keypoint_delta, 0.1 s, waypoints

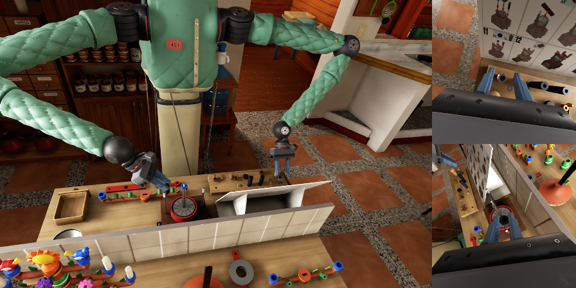R -120 704 582, 70 71 -4, -6 0 -100, 19. L 405 874 841, 12 82 -56, -98 0 -20, 41. Base. Camera 975, 6 65 76, 100 -9 0

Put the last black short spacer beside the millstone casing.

R497507497500501490501501509 L500501500500499500500499501 B500500500
